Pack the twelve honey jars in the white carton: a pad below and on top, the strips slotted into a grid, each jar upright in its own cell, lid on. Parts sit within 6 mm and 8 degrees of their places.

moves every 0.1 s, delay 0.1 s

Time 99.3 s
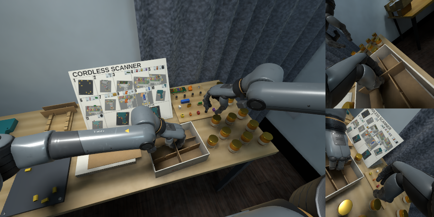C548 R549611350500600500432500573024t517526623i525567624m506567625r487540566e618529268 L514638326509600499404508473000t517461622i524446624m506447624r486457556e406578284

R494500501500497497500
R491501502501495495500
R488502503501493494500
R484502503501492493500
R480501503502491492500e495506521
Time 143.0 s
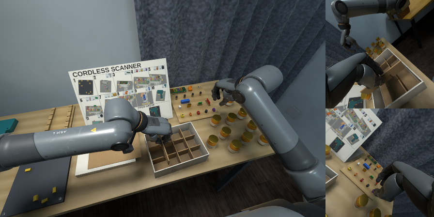C548 R561611363503600509465493593018t517530623i525564624m506564625r487540567e601605264 L499622322508599508404510474000t517460623i524446625m506446624r486458556e391571275

L500505499
L500504499
L501503498
L501503497
L501503497
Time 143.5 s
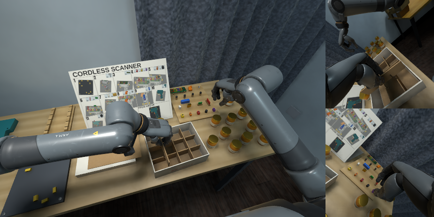C548 R561611363503600509465493593018t517530623i525564624m506564625r487540567e601605264 L500624321508599508404509474000t517460623i524446625m506446624r486458556e392572275

L500504499
L500505501498500499500
L500505502496500498500
L500504502496500499500
L499504501497500499500
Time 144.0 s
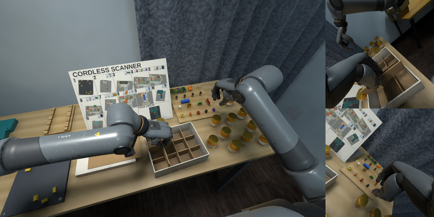C548 R561611363503600509465493593018t517530623i525564624m506564625r487540567e601605264 L500627321509599504404510474000t517460623i524446625m506446624r486458556e392573275

Li499510496m500505498r500499500
L499501500499500500500
hold
hold
L500501500
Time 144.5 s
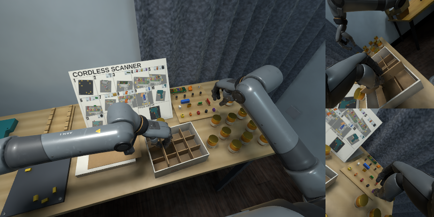C548 R561611363503600509465493593018t517530623i525564624m506564625r487540567e601605264 L500628321510600502404510474000t517460623i524446625m506446625r486457556e392573275

L500502500
L500503500
L500504500
L500505500
L500505500
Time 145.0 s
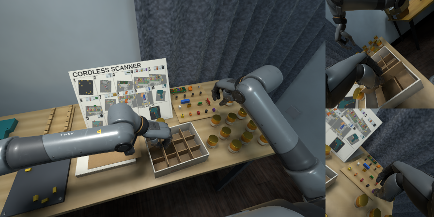C548 R561611363503600509465493593018t517530623i525564624m506564625r487540567e601605264 L500629321510600502404510473000t516460623i524446625m506446625r486457556e392574275

L500505500
L500505500
L500506499
L500506499
L500506500
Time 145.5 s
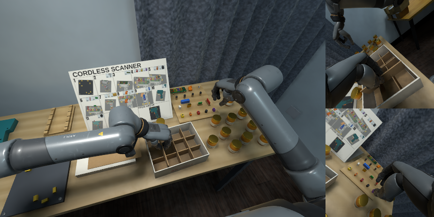C548 R561611363503600509465493593018t517530623i525564624m506564625r487540567e601605264 L500632321510600502404510473000t516460623i524446625m506446625r486457556e393575275

L500506500
L500507500
L500507500
L500507500
L500506500
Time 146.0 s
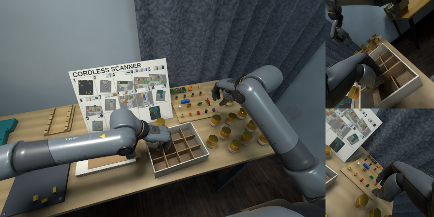C548 R561611363503600509465493593018t517530623i525564624m506564625r487540567e601605264 L500635322510600502404510474000t516460623i524446625m506446625r486457556e394577274

L500506499
L500507499
L500507499
L500508499
L500507500
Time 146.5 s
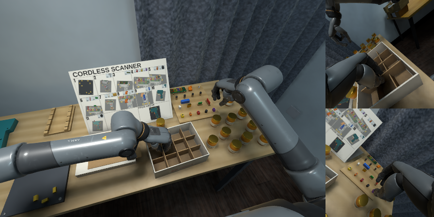C548 R561611363503600509465493593018t517530623i525564624m506564625r487540567e601605264 L500638321510600502404510473000t516460623i524446625m506446625r486457556e394578274

L500507500
L500506500
L500506500
L500505500
hold
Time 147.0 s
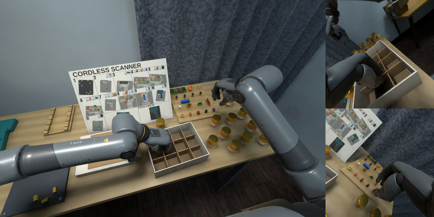C548 R561611363503600509465492593018t517530623i525564624m506564625r487540567e601605264 L500640322510599502404510473000t516460623i524446625m506446624r486457556e394579274

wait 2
Rt500493502i501508503m500495497
Rt500480503i502522503m500483482
Rt500470501i503532500m500479464
Rt500468498i503531497m500487459
Rt500475496i502520496m500498472
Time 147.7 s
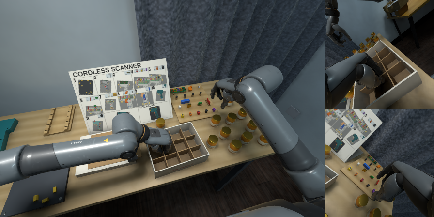C548 R561611363503600509465492593045t517506626i528591627m506544597r487540567e601605264 L500640322510599502404510473000t516460623i524446625m506446624r486457556e394579274

Rm500501486
hold
hold
Rm500500499
R502500504t500511502i499489502 L499504500t502493498i500505498m500503499
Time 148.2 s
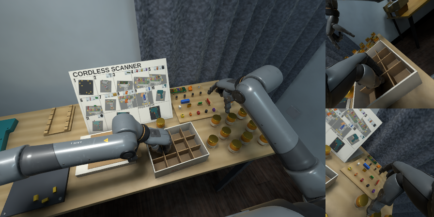C548 R561611363503600509465492593071t517487622i529605623m506544575r487540567e601605264 L500640322510599502404510473000t516460623i524446625m506446624r486457556e394579274

R504500510500502500500t500517502i498484502 L498502500t500501500i500501500m500501500e499497501
R508501521499505500500t500516501i499485501 L498501500i500499500m500499500e498496501
R514503533498508500500t500511500i499489500 Lt500501500i500498500m500498500
R517505542498511501500t500510500i499490500 L499501500t500502500i500498500m500497500
R518507545499512501500i500496500 Lt500503500i500497500m500497500
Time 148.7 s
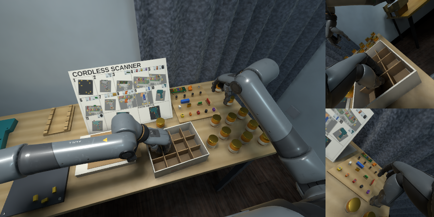C548 R565612374504600507473494596042t517506624i527586625m506544575r487540567e599604271 L499640321510600502404510473002t516463623i524444625m506444625r486457556e394578274

R520509546499512500500t500505500i500496500 L500499500t500508500i501491500m500492500r500502504
R520511546499512500500t500503500i500497500 L500498500m500492500r500503506
R520513546500512501500t500512499i499488499m500500497r500500498 L500495500t500506500r500503507
R519516545500512501500t500501500i500499500m500500499r500500501 L500492500r500501506
R519517545499513500500t500498500m500500501r500500501 L500490500r500500504
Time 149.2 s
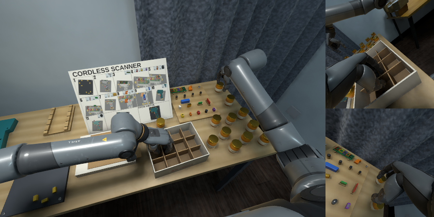C548 R577619402502600502498498600025t517518623i526575625m506544573r487540566e591597292 L499638321510600502404510473020t516471623i525435625m506435625r487460564e393577274

R519519544499513500500t500494500r500500501 L500489500
R518520542500512501500m500500501 L500487500r500500502
R518521540500511501500 L500483500r500500501
R514518532500509500500 L499478500
R509512521501506500500 L496472500500499500500
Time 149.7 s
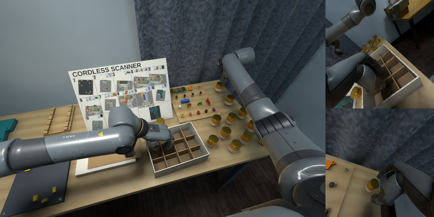C548 R586630424500600499519501598033t517512623i527580625m506544575r487540567e576585311 L499629321510600502404510473020t516471623i525435625m506435625r487460567e392573275

R505507511501504500500 L488470499500496500500
L476472499500492501500
L462478498499488501500
L452484497499485501500
L447488496499484501500
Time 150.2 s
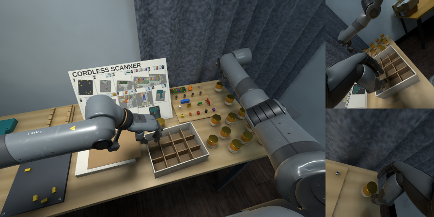C548 R587632427500600499522501597033t517512623i527580625m506544575r487540567e572582314 L483616321508600503410509457020t516471623i525435625m506435625r487460567e381563263

L446489497499484502500
L446490497499484502500e482469457
L447492497499484502500
L449494497499485502500
L453495497499486501500e495490460
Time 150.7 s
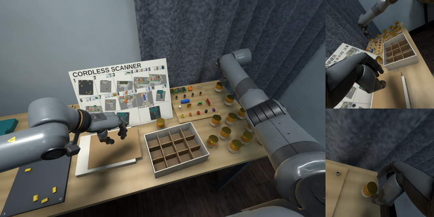C548 R587632427500600500522500597033t517512623i527580625m506544575r487540567e572582314 L454611319504600504427505432020t516471623i525435625m506435625r487460567e371548239

L455496498498486501500e497496464
L451497497498486502500e501481467
L447497498499485502500
R501501500 L445498497499484501500
L445499497498483501500
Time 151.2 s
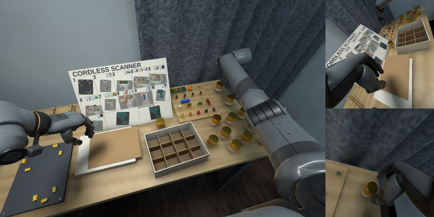C548 R587631427500600500522500597033t517512623i527580625m506544575r487540567e572582314 L426609318502600502448502414020t516471623i525435625m506435625r487460567e373536220

L447501497498484501500
L450503497499486501500
L463503498499489501500
L478503498499493501500
L490501499
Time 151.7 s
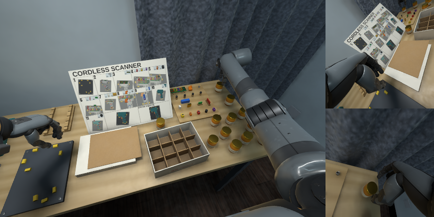C548 R587631427500600500522500597033t517512623i527580625m506544575r487540567e573582314 L403610317501600499470500405020t516471623i525435625m506435625r487460567e376527214

L497500500
hold
hold
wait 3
R500499499
L500500500500499500500
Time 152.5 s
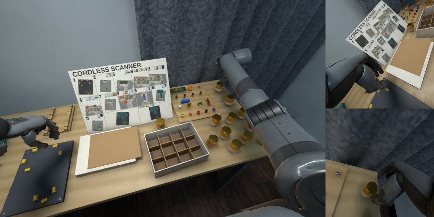C548 R587632427500600500522500598033t517512623i527580625m506544575r487540567e572582314 L403611317500600499470500405020t516471623i525435625m506435625r487460567e376526214

hold
L500500499500500500500
hold
R500502500
R500505501
R499510501
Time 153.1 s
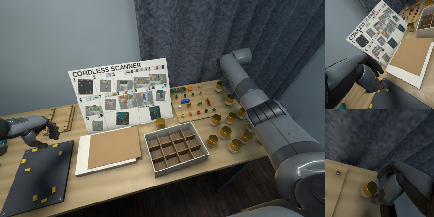C548 R587632427500600500522500597033t517512623i527580625m506544575r487540567e572582314 L403611317500600500470500405020t516471623i525435625m506435625r487460567e376526214

R499516501
R499516502
R499512502
R500507500
hold
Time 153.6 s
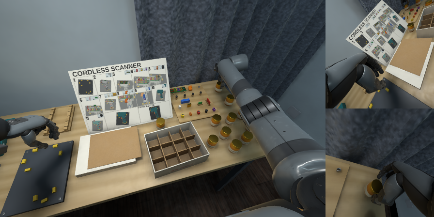C548 R587639428500600500522500598033t517512623i527580625m506544575r487540567e568580316 L403611317500600499470500405020t516471623i525435625m506435625r487460567e377526214

hold
hold
hold
R500501500t500506500i499494500
Rt500512500i499488500
R500500500501499500500t500505500i500496499m500500499
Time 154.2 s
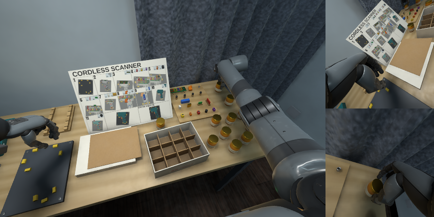C548 R587640427500600500522500597025t517517624i526574625m506544575r487540567e568580316 L402611317500600499470500405020t516471623i525435625m506435625r487460567e377526214

R500500500t501514498i499488497m500500497r500500498
R500500500500500500500t502523494i498479493r500500497
R500499500t503529492i498473491m500500497r500500497
R499492500m500500497r500500497 L500500500
R499484500t505529491i497470489m500500497r500500497
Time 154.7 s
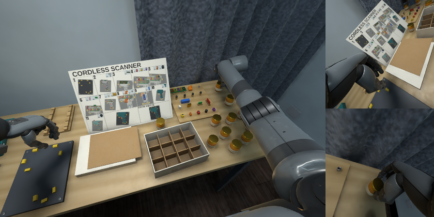C548 R587639427500600500522500598019t514522623i526571624m506544571r487540563e569581315 L403611317500600499470500405020t516471623i525435625m506435625r487460567e377526214

R497474494m500500497r500500497
R493467486t507529491i498471490m500500497r500500497
R487468474t508528492i498473491m500500497r500500497
R481474463t508527492i498474491m500500497
R478479456t507525493i498476492m500500497r500501498
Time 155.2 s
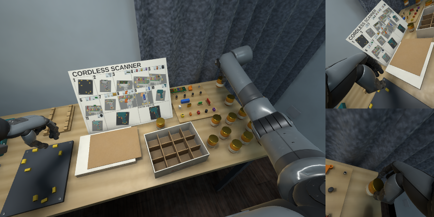C548 R582624417501600501522499598019t515522623i526571625m506544566r487540559e580592305 L403611317500600499470499405020t516471623i525435625m506435625r487460567e376526214

R477482454t506523494i498477493e519522468
R477485453t505522494i498478493m500501498
R476487453t505521495i498479494r500501499
R476488453
R475488452r500501499
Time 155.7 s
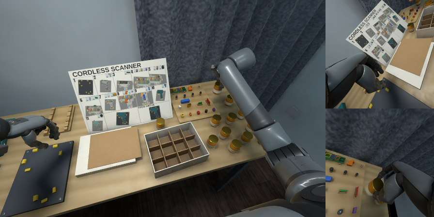C548 R569615392501600501522499598020t516522623i526571625m506545563r487542557e588603288 L403611317500600499470499405020t516471623i525435625m506435625r487460567e376526214

R475490451
R476491451
R476493451
R476494452t505523494i498478493
R476496453
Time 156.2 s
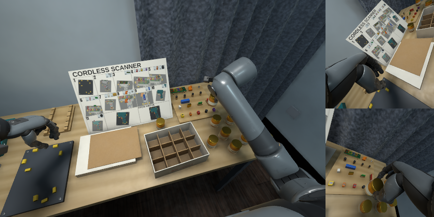C548 R558611368501600501522499597020t516522623i526571625m506545563r486542557e589609277 L403611317500600499470500405020t516471623i525435625m506435625r487460567e376526214

R478498457e501507479
R484500468e502504484
R490501480t505524494i498477493
R495502490
hold
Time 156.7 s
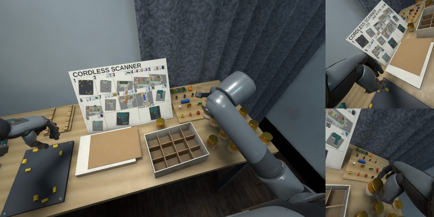C548 R549611350501600501522499597020t516522623i526571625m506545563r486542557e589613267 L403611317500600499470500404020t516471623i525435625m506435625r487460567e376527214

R499500500499499501500
hold
hold
B499500500
B490500500
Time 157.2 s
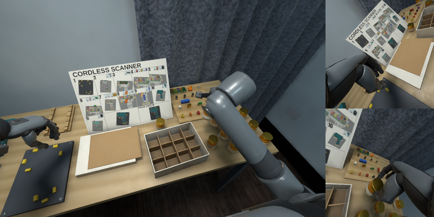C548 R549611350500600500522500598020t516522623i526571625m506545563r486542557e589613267 L403611317500600499470500405020t516471623i525435625m506435625r487460567e376527214

B475500501
B461500501
R502496493 B454500501
B455500501
B464500501
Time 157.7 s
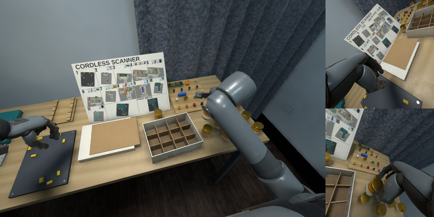C548 R549610350500600500522500598020t516522623i526571625m506545563r486542557e588614268 L402611317500600500470500405020t516471623i525435625m506435625r487460567e376527216

B481500501
hold
hold
hold
hold
